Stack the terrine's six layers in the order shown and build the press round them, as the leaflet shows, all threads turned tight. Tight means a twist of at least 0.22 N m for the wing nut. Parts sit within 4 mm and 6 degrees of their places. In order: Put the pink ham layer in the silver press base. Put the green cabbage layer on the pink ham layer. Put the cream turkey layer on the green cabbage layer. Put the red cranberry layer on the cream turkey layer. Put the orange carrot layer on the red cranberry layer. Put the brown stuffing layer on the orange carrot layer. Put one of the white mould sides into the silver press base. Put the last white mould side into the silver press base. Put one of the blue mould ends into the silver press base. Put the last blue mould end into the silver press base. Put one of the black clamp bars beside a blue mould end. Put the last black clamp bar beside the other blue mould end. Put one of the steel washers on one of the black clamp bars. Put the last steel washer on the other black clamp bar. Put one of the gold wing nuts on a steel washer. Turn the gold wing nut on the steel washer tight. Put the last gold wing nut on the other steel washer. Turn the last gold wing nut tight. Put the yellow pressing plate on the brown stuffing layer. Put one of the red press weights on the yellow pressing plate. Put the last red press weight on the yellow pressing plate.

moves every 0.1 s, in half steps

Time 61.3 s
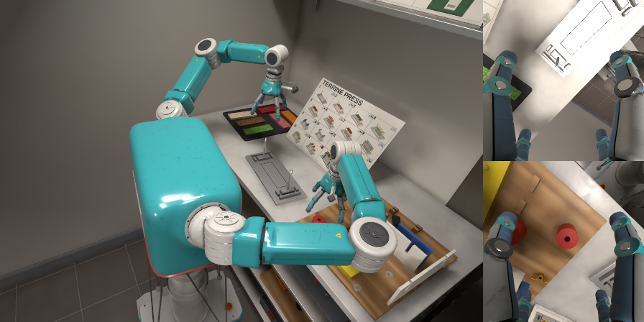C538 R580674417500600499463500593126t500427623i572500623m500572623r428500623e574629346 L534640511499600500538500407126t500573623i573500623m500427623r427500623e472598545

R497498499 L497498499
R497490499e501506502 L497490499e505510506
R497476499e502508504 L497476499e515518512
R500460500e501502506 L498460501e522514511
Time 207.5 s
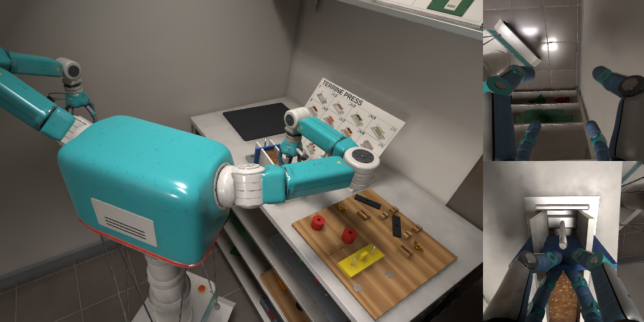C538 R555678468500600495409502541009t500488623i512500623m500511623r488500623e587624407 L348661508500600499405501530089t500551623i551500623m500449623r449500623e318583447

R500510500m503486492
R500508500m503486492
R500506500m503486492
R499508498m503486493
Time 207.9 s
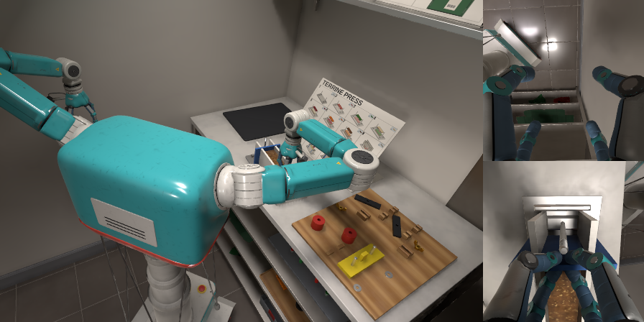C538 R555680468500600495409502541009t500488623i512500623m500511623r488500623e587625407 L348661508500600499405501530089t500551623i551500623m500449623r449500623e318583447

R499508498503500501500m503486493
R499508498m503486493
R501508497503500501500t501508495i485499491m503486492
Rt501508495m503486492
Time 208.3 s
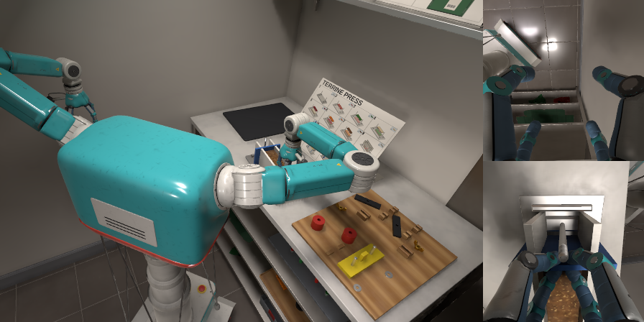C538 R555683468499600497409501541009t500488622i511500623m500511623r488500623e587626406 L348661508500600499405501530089t500551623i551500623m500449623r449500623e318583447

Ri486499492m503486492
Rt501508496m503486492r510499494
Rt501508496m503486492
Rt500506497i489500495m502489495r508500496
R500498500t500502499i496500498m501496498r503500499
Rt500499500i501500500m500501500r499500500
Rt500498500i502500500m500502500r498500500
Rt500497500i503500500m500503500r497500500
Rt500496500i504500500m500504500r496500500
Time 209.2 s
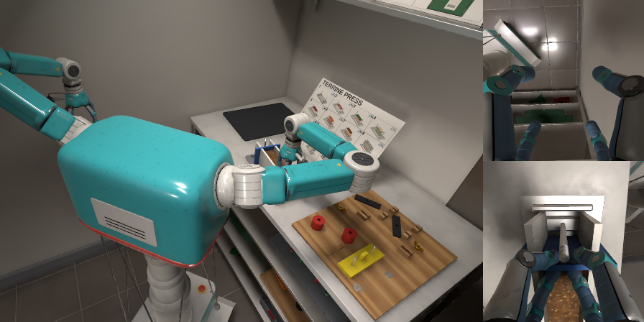C538 R555683468499600497409501541014t500486623i514500624m500514624r486500623e587626405 L348661508500600499405501530089t500551623i551500623m500449623r449500623e318583447

Rt500494500i506500499m500507499r495500500
Rt500496500m500505499
Rt500498500i503500500m500503500
hold
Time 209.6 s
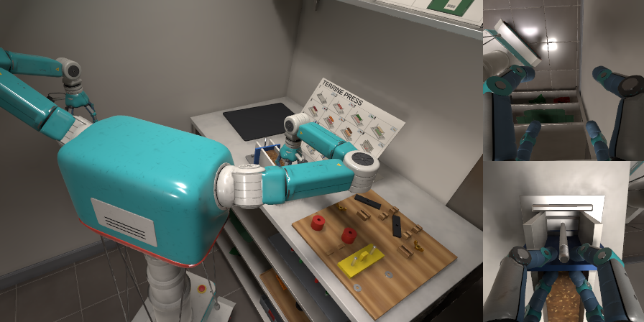C538 R555683468499600497409501541025t500481623i519500623m500519623r481500623e587627406 L348661508500600499405501530089t500551623i551500623m500449623r449500623e318583447

R499494498
R499476498
R502454499t500495500i505500500m500504500r495500500
R508430498t500487500i513500500m500513500r487500500
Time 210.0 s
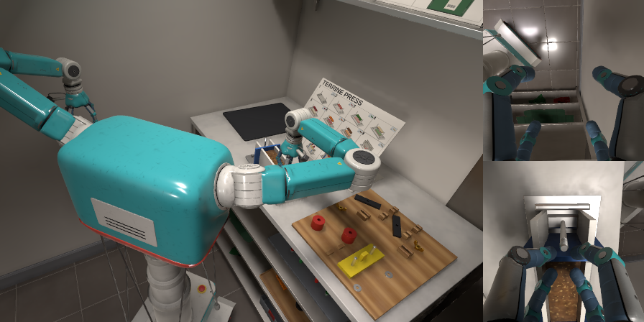C538 R555676468499600497409501541029t500478623i522500623m500521623r479500623e587625405 L348661508500600499405501530089t500551623i551500623m500449623r449500623e318583447

R521420494500498500500t500486500i514500500m500515500r485500500
R564450485500486500500i511500500
R605492478500474500500t500495500
R625524472501472502500
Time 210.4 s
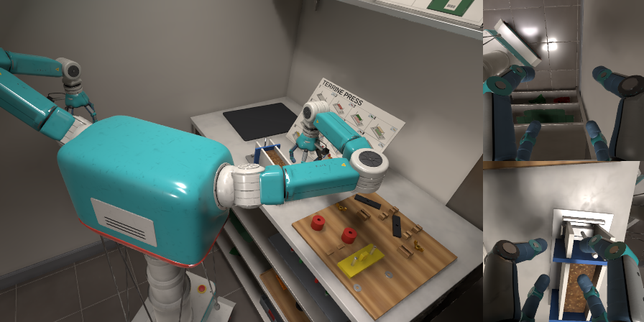C538 R571669465499600497404500530055t500466623i534500623m500534623r466500623e588619398 L348661508500600499405501530089t500551623i551500623m500449623r449500623e318583447

R625536472503472501500
R623538473502472499500e502500459
R623538473502472499500e501502475
R624540475502472499500e501512484
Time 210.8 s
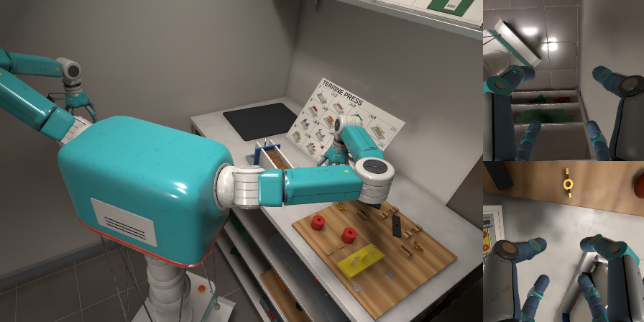C538 R598678459499600498400499510056t500465623i535500623m500535623r465500623e589620389 L348661508500600499405501530089t500551623i551500623m500449623r449500623e318583447

R624540475502472499500e502518499
R621540474502472499500
R620538475502472499500
R613538476502472499500
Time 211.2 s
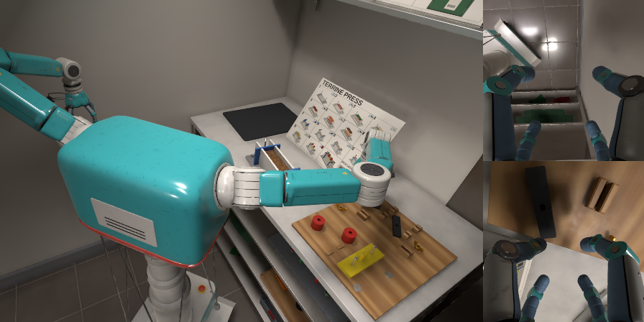C538 R625687454499600499401499489056t500465623i535500623m500535623r465500623e589625391 L348661508500600499405501530089t500551623i551500623m500449623r449500623e318583446

R599538479501474497500
R564536485501484497500
R532530493501494497500
R513516498
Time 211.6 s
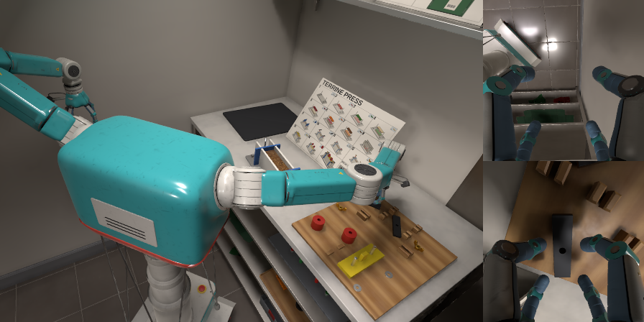C538 R637694451500600499402500480056t500465623i535500623m500535623r465500623e588631399 L348661508500600499405501530089t500551623i551500623m500449623r449500623e318583446

hold
R498498501
hold
hold
hold
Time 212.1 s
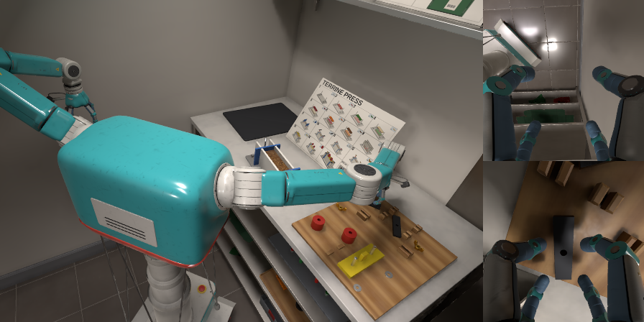C538 R637695451500600500402500480056t500465623i535500623m500535623r465500623e588632399 L348661508500600499405501530089t500551623i551500623m500449623r449500623e318583446

R499512498
R499526498499500498500
R498532501
R498526501t500504500i495500500m500495500r504500500
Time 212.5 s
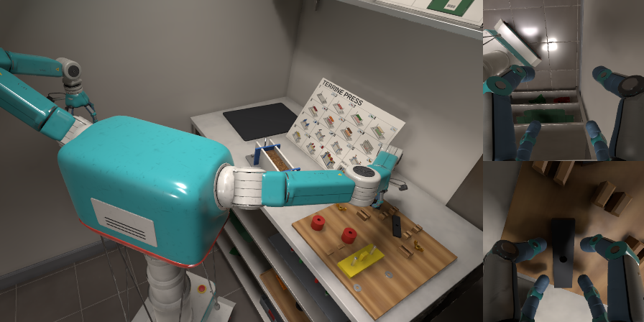C538 R637699451501600499402501480056t500465623i535500623m500535623r465500623e588634399 L348661508500600499405501530089t500551623i551500623m500449623r449500623e318583447

R499514498m500494500
Rt500504500i495500500r505500500
Rt500504500i495500500m500494500r504500500
Rt500504500i495500500m500494500r504500500
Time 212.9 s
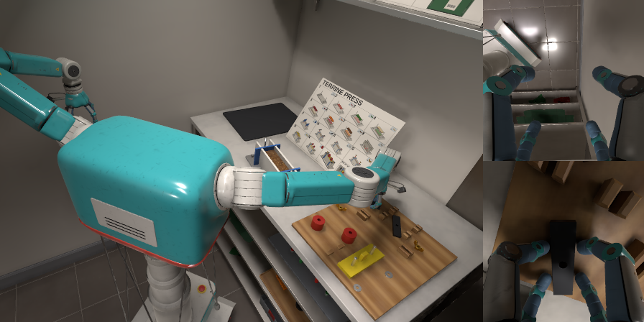C538 R637701451501600499402501480045t500470623i529500623m500529623r470500623e588635400 L348661508500600499405501530089t500551623i551500623m500449623r449500623e318583447

Rt500504500i495500500m500494500r504500500
Rt500504500i495500500m500494500r504500500
Rt500502500i494500499m500494499r504500500
Rt500502499i495500498m500495498r504500499
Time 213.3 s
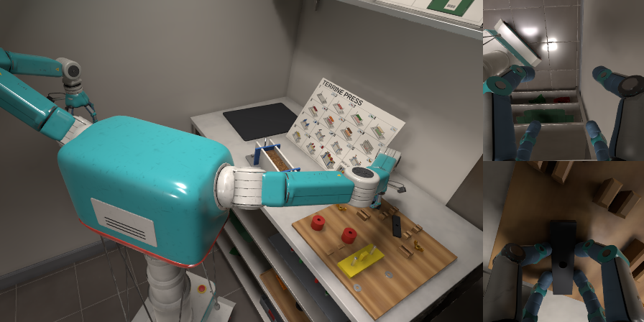C538 R637701451501600499402501480038t500473623i525500624m500525624r473500623e588635400 L348661508500600499405501530089t500551623i551500623m500449623r449500623e318583447

Rt500506498i491500496m500490496r509500497
Rt500509497i487500495m500486494r514500495
Rt500509497
R500494500m500488495
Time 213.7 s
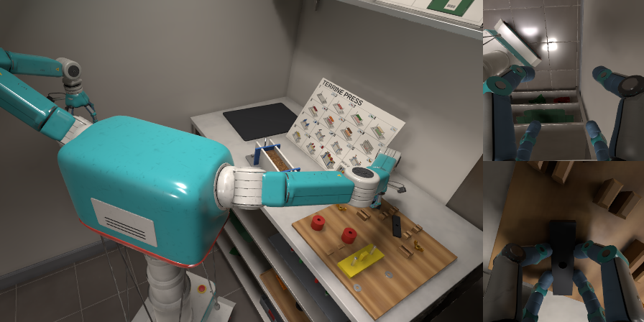C538 R637701451501600499402501480035t500474623i523500623m500523623r474500623e588635400 L348661508500600499405501530089t500551623i551500623m500449623r449500623e318583447

R500482500
R496466502
R480460513502496499500
R459460525500492500500
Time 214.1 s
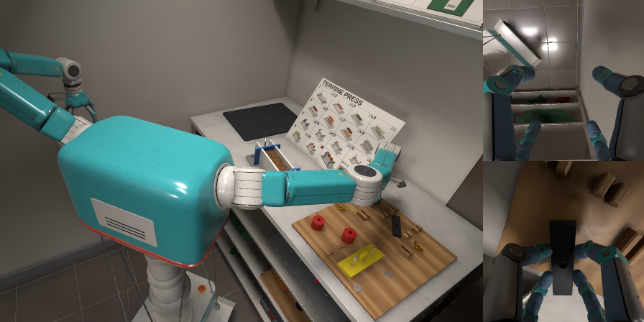C538 R634695453501600500403501478035t500474623i523500623m500523623r474500623e588632398 L348661508500600499405501530089t500551623i551500623m500449623r449500623e318583446

R433464541500484500500
R414466552500474500500
R405468560500470500500
R401468561500472500500
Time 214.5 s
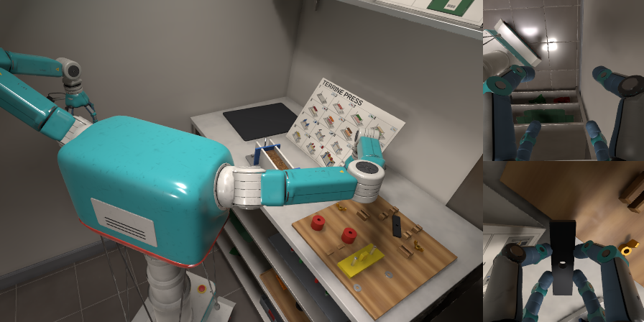C538 R616689465502600499408501460035t500474623i523500623m500523623r474500623e589628398 L348661508500600499405501530089t500551623i551500623m500449623r449500623e318583447

R398468565501474502500
R398468563501472502500
R399468562500472500500
R399468562500472500500
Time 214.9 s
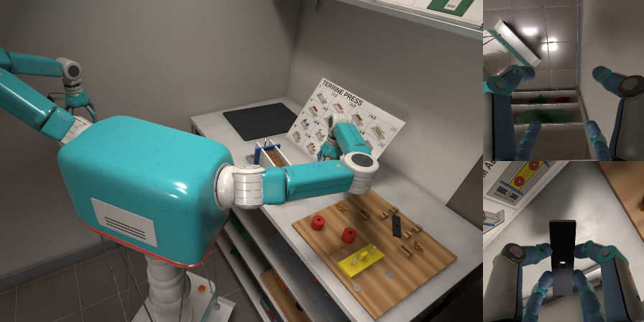C538 R594683479502600500418501442035t500474623i523500623m500523623r474500623e587628406 L348661508500600499405501530089t500551623i551500623m500449623r449500623e318583447

R399468562499474503500
R398468563499474503500i489499496m499488496r512499495
R398468563500472500500i489499496m499488496r513499495
R399468562502472499500i489499496m499488496r512499495
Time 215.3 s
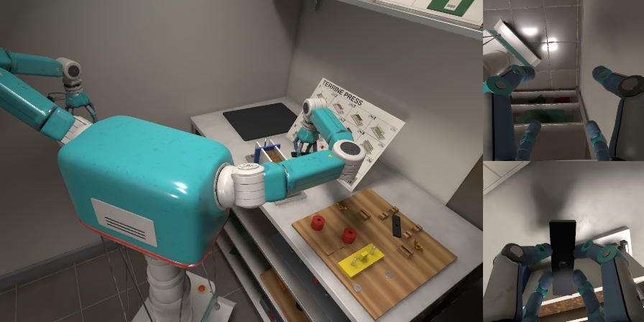C538 R572676493501600500432500427035t500474623i523500623m500523623r474500623e583628420 L348661508500600499405501530089t500551623i551500623m500449623r449500623e318583446

R399468562501474502500i489499496m499488495r512499495
R399468562501474502500i489499496m499488495r512499495
R401470561500472500500i489499496m499488495r512499495
R405472560500472500500i489498495m499488495r512498495
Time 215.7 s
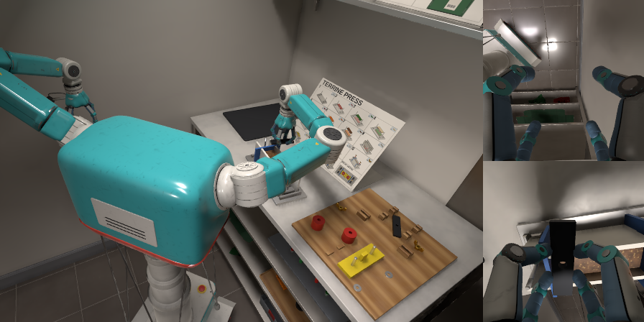C538 R550670507500600500448500414035t500474623i523500623m500523623r474500622e573626436 L348661508500600499405501530089t500551623i551500623m500449623r449500623e318583446

R414476552500474500500i489498495m499488495r512498495
R428482543502480499500i489498496m499488496r512498496
R454498528503488501500i489498496m499489495r512498495
R480512513i489498496m499489495r512498495
